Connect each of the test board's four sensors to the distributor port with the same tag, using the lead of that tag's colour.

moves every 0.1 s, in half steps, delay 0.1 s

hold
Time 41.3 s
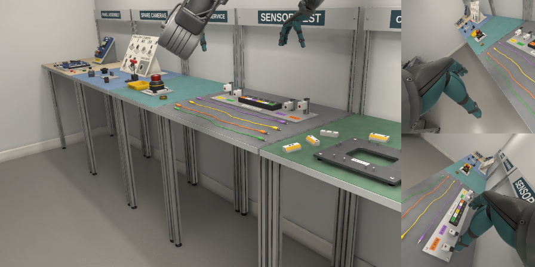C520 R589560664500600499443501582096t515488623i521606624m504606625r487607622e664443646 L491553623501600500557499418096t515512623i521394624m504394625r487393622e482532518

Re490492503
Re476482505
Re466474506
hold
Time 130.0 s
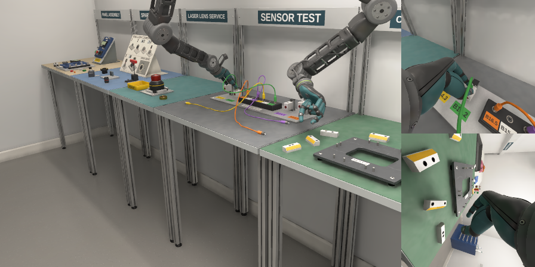C520 R585616581448559438576500435015t515526624i515568625m507543574r490540566e647524598 L538621750560580493491498400000t515462624i516442626m507455563r490457555e452539672

L499498498
hold
Lt504475489i505528487
L498504494t501491497i501510497
L496508495t500501500i500499500
Lt500503500i500497500
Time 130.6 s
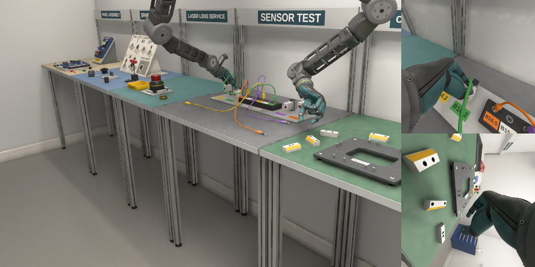C520 R585616581448559438576500435015t515526624i515568625m507543574r490540566e647524598 L538621750560580493491498400000t515463624i516442626m507455563r490457555e452539672

L499502496t500505500i500496500
L501492498t500511500i499491498m500502503r500502505
L501482502t500509500i499491498m500501507r500503506
L490466503t500505500i499495499m500501507r500502506
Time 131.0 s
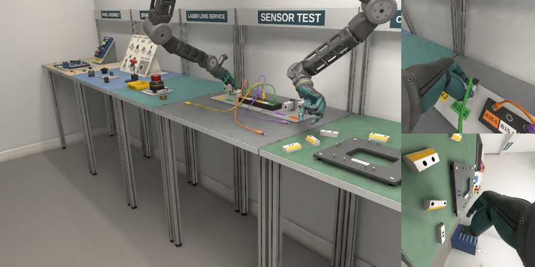C520 R585616581448559438576500435015t515526624i515568625m507543574r490540566e646524598 L538621749560580493491498400008t515469624i516436626m507456564r490458557e452538672

L478450502501502504500i500500501m499500506r500500505e457480502
L458434500501508518500m499500505r500500504e436466510
L444424500504516534500i500502500m500500502r500500503
L439436497507520546500m500499502
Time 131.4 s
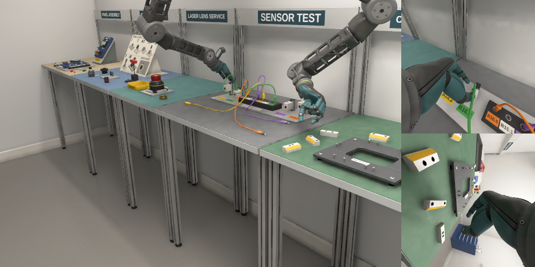C520 R585616581448559438576500435015t515526624i515568625m507543574r490540566e646524598 L533611749555583492489498401015t515474624i515431626m506457572r490460564e443535672

L442458494510520549500
L449478490512520549500
L449490488512522549500
L447496488514522548500
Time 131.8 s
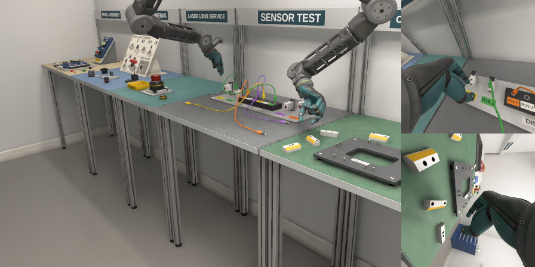C520 R585616581448559438576500435015t515526624i515568625m507543574r490540566e647524598 L520602748523597493475499403015t515474624i515432625m506456574r490460566e433526676

L447500488516520547500
L446502486518520547500
L442502486520520546500
L437502485521522544500
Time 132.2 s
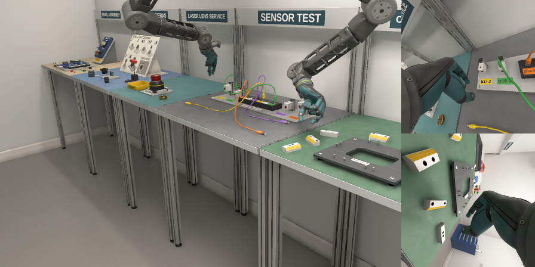C520 R585616581448559438576500435015t515526624i515568625m507543574r490540566e646524598 L507601746488599504461498408015t515474624i515432625m506456574r490460566e429522678

L437504485523520543500
L435510485525520543500e481484493
L435520485527520542500e485490490
L434540488529520542500
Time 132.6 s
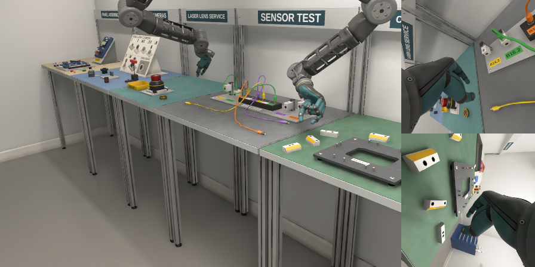C520 R585616581448559438576500435015t515526624i515568625m507543574r490540566e646524598 L493602744459588524448499415015t515474624i515432625m506456574r490460566e425519676

L442564486528520540500
L457594489525518535500
L473612493520514525500
L488606495513508515500
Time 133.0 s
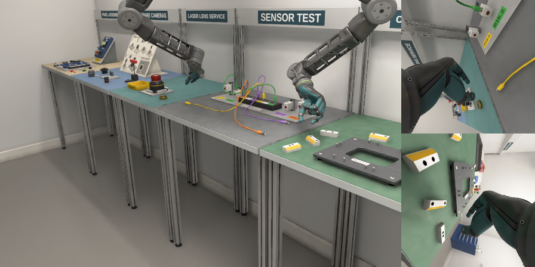C520 R585616581448559438576500435015t515526624i515568625m507543574r490540566e647524598 L479614742442567546437499423015t515474624i515432625m506456574r490460566e427524671

L498586499
L501554502e538524503
L501530502
hold
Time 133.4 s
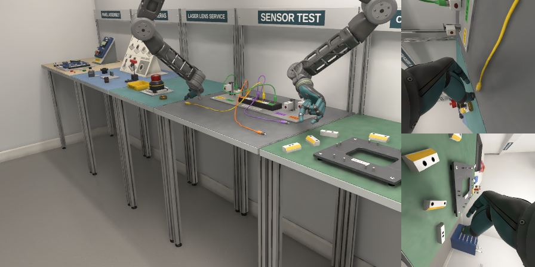C520 R585616581448559438576500435015t515526624i515568625m507543574r490540566e646524598 L478632742439560552434499425015t515474624i515432625m506456574r490460566e439533669

hold
L500500500
hold
L500502500
L502510499
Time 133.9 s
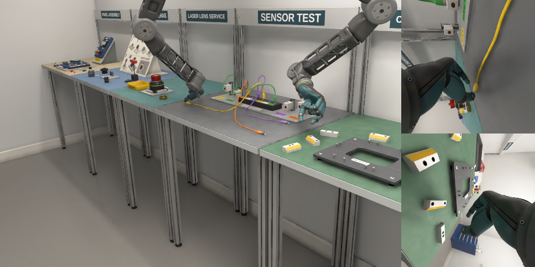C520 R585616581448559438576500435015t515526624i515568625m507543574r490540566e646524598 L478634742439560552434499425015t515474624i515432625m506456574r490460566e440534669

L502518499501502498500
L502520499
L500516500500500500500
hold
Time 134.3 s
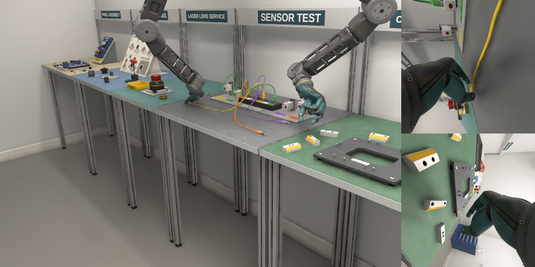C520 R585616581448559438576500435015t515526624i515568625m507543574r490540566e646524598 L478637742441561553434500425015t515474624i515432625m506456574r490460566e442535669

L500504500
hold
L500500500
Lt500496500i500505500
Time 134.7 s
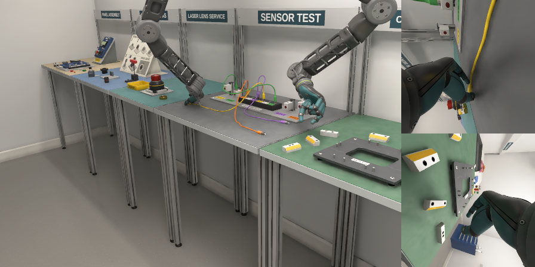C520 R585616581448559438576500435015t515526624i515568625m507543574r490540566e646524598 L478638742440560553434500425015t515474624i515432625m506456574r490460566e443536669

L500502500
Li500505500
L499502498t501497500i501506500
L499504498i501506500
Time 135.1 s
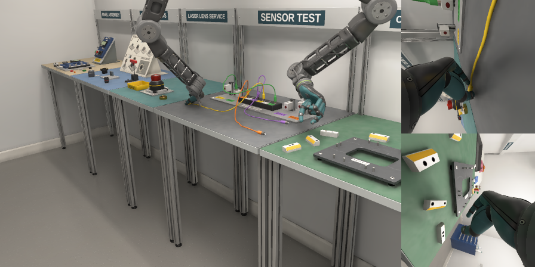C520 R585616581448559438576500435015t515526624i515568625m507543574r490540566e646524598 L478638742440560553434500425009t515471624i515436626m506456574r490460566e443536669

Lt500497500i501507499
Lt500497500i501508499
Lt500496500i501508499
Li501509499
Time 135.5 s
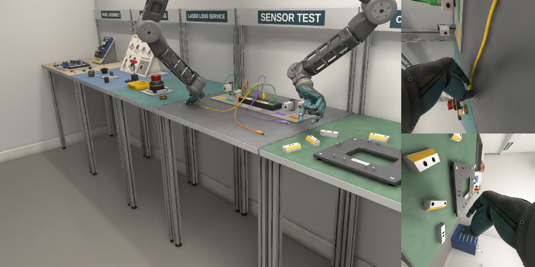C520 R585616581448559438576500435015t515526624i515568625m507543574r490540566e646524598 L479638742440560553434500425005t515467624i515439627m506456574r490460566e443536669

Lt500502500i501510499
Lt500497499i501509497
Lt501488496i503517493m500500498r500500498
Lt502479493i504523490m500500497r500500497
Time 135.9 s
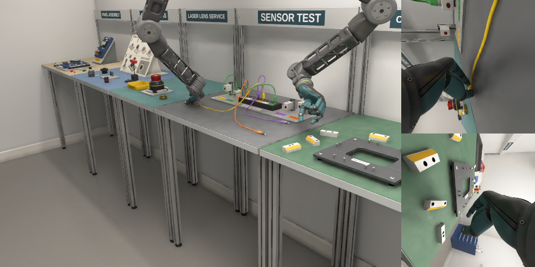C520 R585616581448559438576500435015t515526624i515568625m507543574r490540566e646524598 L479638742440560553434500425002t515467624i516443627m506456574r490460566e443536669

Lt503479492i505524489m500500497r500500497
Lm500500497r500500497
Li504524489m500500497r500500497
Lm500500497r500500497
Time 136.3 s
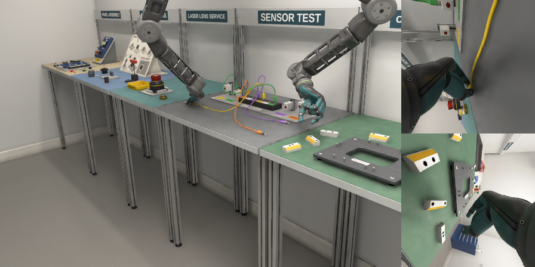C520 R585616581448559438576500435015t515526624i515568625m507543574r490540566e646524598 L478638742440560553434500425000t515464623i516443626m506456570r490460562e443536669

L496500495m500500497r500499497
L497478497
L500446500m500500497r500499498
L502408506496498495500t501486496i503518493m500500497r500499498
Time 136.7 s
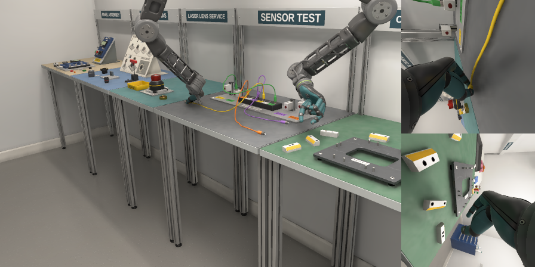C520 R585616581448559438576500435015t515526624i515568625m507543574r490540566e647524598 L478635742440560553434500425000t515465624i516444626m506456567r490459558e442535669

L506384507491494490500t501492498i502512496m500500497
L516382512484486480500t501491497i502513495r500499499e436438525
L531396520477480471500t502486496i503514495m500499498r500499499e458446533
L544422529475476464500t502484495i503516494
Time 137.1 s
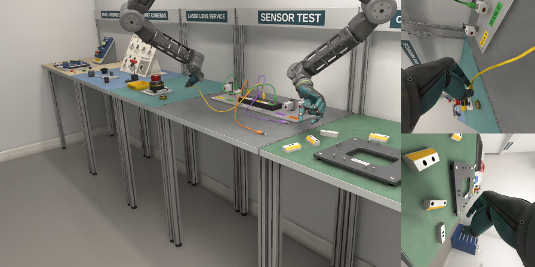C520 R585616581448559438576500435015t515526624i515568625m507543574r490540566e647524598 L481612743444571543439500421001t515466624i516445626m506456564r490458556e427524671

L548448530474476460500t502481493i503518492
L553472531476476459500t502484494i502517493
L553486533478476459500t502490497i502511496
L556494534479474456500
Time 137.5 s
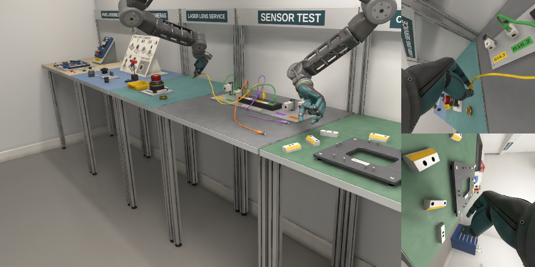C520 R585616581448559438576500435015t515526624i515568625m507543574r490540566e646524598 L491603749462590520454500411001t515466624i516444626m506455562r490457556e426520677

L554498534481474456500
L553500533483476455500
L553500531487476454500t502488496
L553500531489476453500t502489497
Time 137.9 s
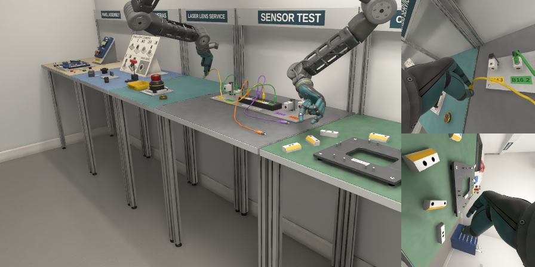C520 R585616581448559438576500435015t515526624i515568625m507543574r490540566e646524598 L504603755491600502471499404002t515466624i517444626m506455562r490457556e432523679

L553500531490476453500t502488496
L552502529492474452500t502489497
L549506525494474452500i501510497
L547512524496476451500
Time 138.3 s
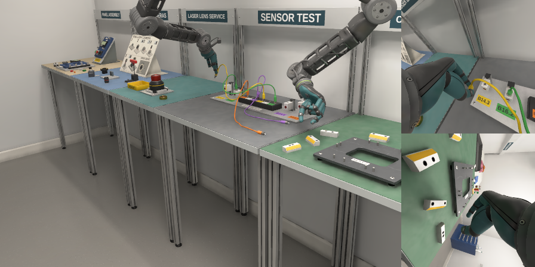C520 R585616581448559438576500435015t515526624i515568625m507543574r490540566e646524598 L517603761526596496489499401002t515466624i517444626m506455562r490457556e438529678

L540516522499476452500
L530520516501478460500i502513495
L519524509501484468500
L509526504503490480500t502490497i501511496
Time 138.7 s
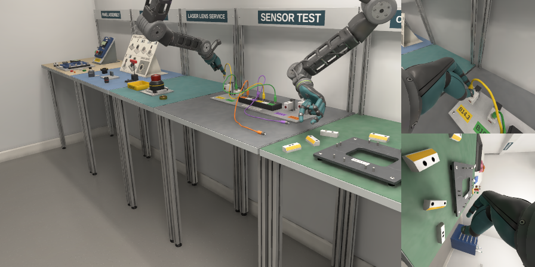C520 R585616581448559438576500435015t515526624i515568625m507543574r490540566e646524598 L526606766555583502505499400001t515466624i517444626m506455562r490457556e446535674

L502524501
L500518500
L500508500500500500500
L500504500
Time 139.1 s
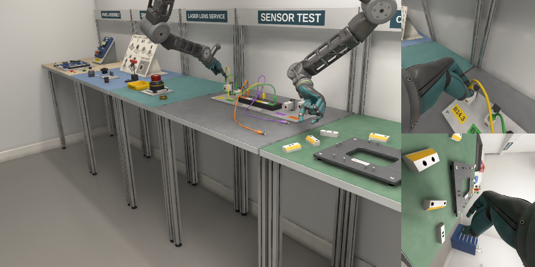C520 R585616581448559438576500435015t515526624i515568625m507543574r490540566e646524598 L526610766560580505508500400002t515466624i516444626m506455562r490457556e449537673

hold
hold
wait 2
L501504502498500499500
L502508506493500498500
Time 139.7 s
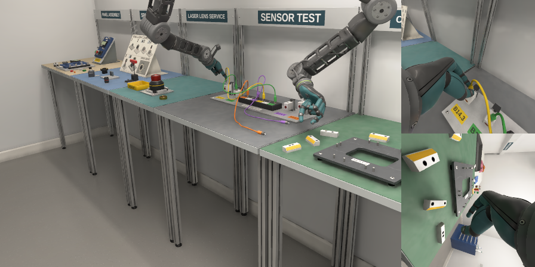C520 R585616581448559438576500435015t515526624i515568625m507543574r490540566e646524598 L527611766560580505508500400002t515466624i516444626m506455562r490457556e450537673

L500508508493500498500
L500510506
L500512500
L499512498
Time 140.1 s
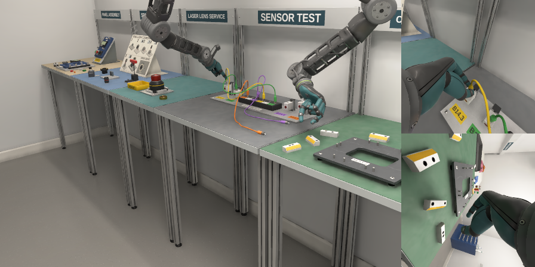C520 R585616581448559438576500435015t515526624i515568625m507543574r490540566e646524598 L527613767561579502508496400002t515466624i516444626m506455562r490457556e450536676

L499512498
L499512498
L499512498
L499512496t501488496
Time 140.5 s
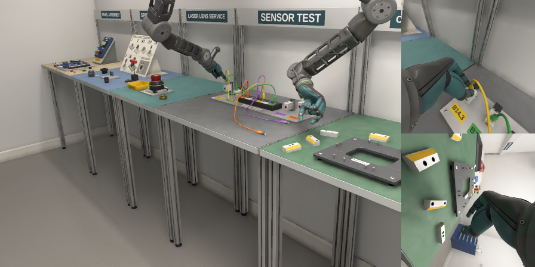C520 R585616581448559438576500435015t515526624i515568625m507543574r490540566e646524598 L527615767561579502508496400002t516466624i516444626m506455562r490457556e451536677

Lt501485495i502513495
L498508494498500501500t501483494i503515494
Lt500482493i503518493
L499506496t501479491i504521491
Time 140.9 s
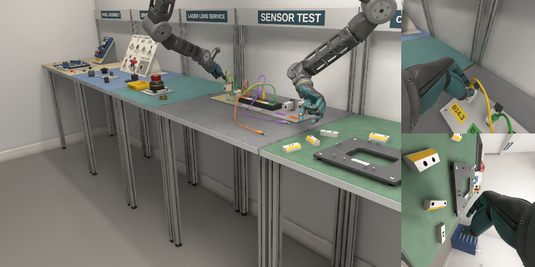C520 R585616581448559438576500435015t515526624i515568625m507543574r490540566e646524598 L527615767562579502508496400001t517465624i516444626m506455562r490457556e451536677

Lt501478491i504522491
hold
hold
L500514492t502475489i505527487
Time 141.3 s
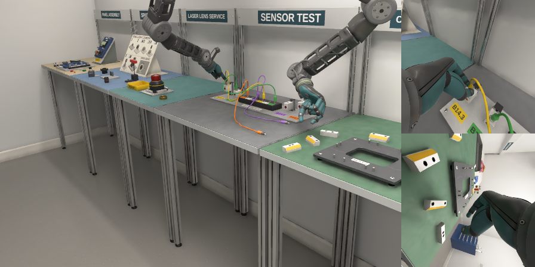C520 R585616581448559438576500435015t515526624i515568625m507543574r490540566e646524598 L527615767561579502508496400000t516464624i516444626m506455562r490457556e451536677

L499520488t503469485i507533483
L498524486t503468484i507534481
L496526485
L497526484
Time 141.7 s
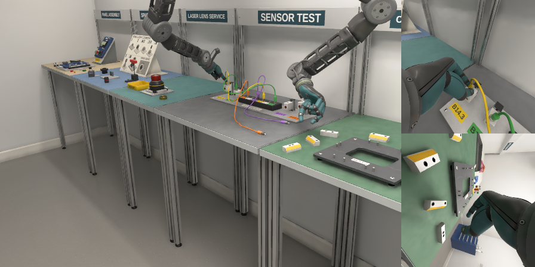C520 R585616581448559438576500435015t515526624i515568625m507543574r490540566e646524598 L527617767562579502508496400000t516464623i516444626m506455562r490457556e452536676

L495528483
Li507535480
hold
hold
